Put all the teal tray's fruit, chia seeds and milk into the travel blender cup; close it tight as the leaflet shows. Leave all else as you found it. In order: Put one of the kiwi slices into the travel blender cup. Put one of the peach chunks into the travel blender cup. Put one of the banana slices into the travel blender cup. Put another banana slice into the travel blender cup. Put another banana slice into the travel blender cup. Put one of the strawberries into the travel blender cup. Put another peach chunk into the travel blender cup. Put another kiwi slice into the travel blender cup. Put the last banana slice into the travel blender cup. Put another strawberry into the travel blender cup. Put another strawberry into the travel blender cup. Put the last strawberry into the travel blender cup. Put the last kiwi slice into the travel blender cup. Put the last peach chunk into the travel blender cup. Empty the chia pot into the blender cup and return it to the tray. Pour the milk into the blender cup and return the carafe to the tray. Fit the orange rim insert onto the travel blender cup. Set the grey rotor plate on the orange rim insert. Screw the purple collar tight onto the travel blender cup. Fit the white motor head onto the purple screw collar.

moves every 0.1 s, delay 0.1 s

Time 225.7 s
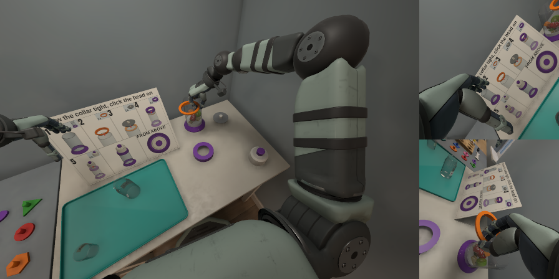C554 R488600367501600499401501511006t513529604i520547605m506547606r491536547e548526309 L399579302500600500535500406081t513510603i518411604m503411605r489410602e390530215 E480554

R501502538501517500500
R501507529501515500500
R501511515501512500500
R501510504501508500500
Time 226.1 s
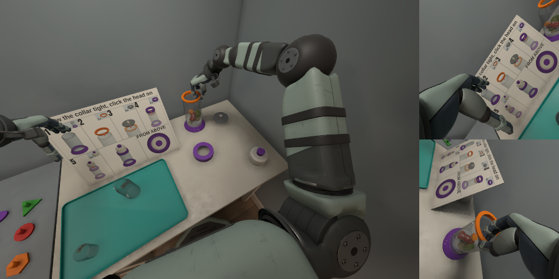C554 R489601382501600499406501534006t513529604i520547605m506547606r491536547e545533314 L399579301500600500535500406081t513510603i518411604m503411605r489410602e390530214 E480554

R501504499
hold
hold
hold
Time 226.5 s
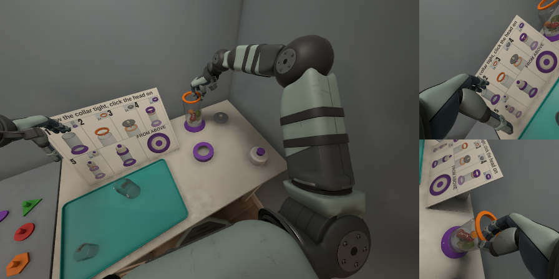C554 R489603382501600500408501539006t513529604i520547605m506547606r491536547e544533314 L399579301500600500535500406081t513510603i518411604m503411605r489410602e390530215 E480554

hold
hold
hold
hold
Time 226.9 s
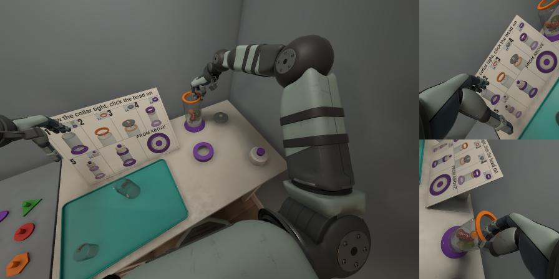C554 R489603382501600500408501538006t513529604i520547605m506547606r491536547e544533314 L399579301500600500535500406081t513510603i518411604m503411605r489410602e390530214 E480554

hold
hold
hold
hold
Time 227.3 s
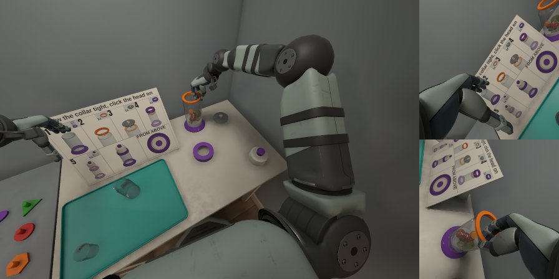C554 R489603382501600500408501538006t513529604i520547605m506547606r491536547e544533314 L399579301500600500535500406081t513510603i518411604m503411605r489410602e390530214 E480554

hold
hold
hold
hold
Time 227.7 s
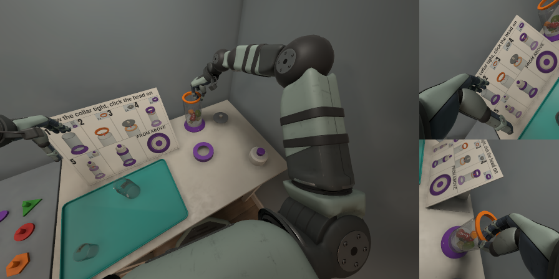C554 R489603382501600500408501538006t513529604i520547605m506547606r491536547e544533314 L399579301500600500535500406081t513510603i518411604m503411605r489410602e390530214 E480554

hold
hold
hold
hold
